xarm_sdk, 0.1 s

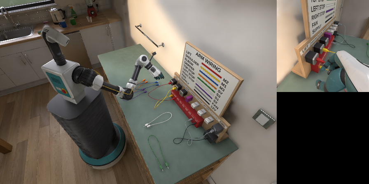R 464 -544 200, 43 -33 -84, -57 -82 3, 14, tips 15 26 124, 15 68 125, 6 43 74, -10 40 66, -22 39 59. Base. Camera -481 -854 1039, 60 35 -72, 45 -89 -6
arm.set_servo_cartesian([464.0, -544.5, 199.9, 178.2, -32.9, -33.5])
arm.set_gripper_position(127)
arm.move_thumb(14.5, 26.1, 124.2)
arm.move_index(15.2, 67.8, 125.5)
arm.move_middle(6.4, 43.1, 74.1)
arm.move_ring(-10.1, 40.0, 65.7)
arm.move_little(-21.7, 39.4, 59.4)
base.move(0.0, 0.0, 0.0)

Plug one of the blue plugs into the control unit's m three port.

arm.set_servo_cartesian([485.3, -499.0, 165.2, 178.6, -34.3, -40.2])
arm.set_gripper_position(131)
arm.move_thumb(14.7, 26.8, 124.3)
arm.move_index(15.1, 67.5, 125.4)
arm.move_middle(6.3, 43.2, 74.3)
arm.move_ring(-10.1, 39.9, 65.6)
arm.move_little(-21.5, 39.3, 59.6)
base.move(0.1, 0.0, 0.0)
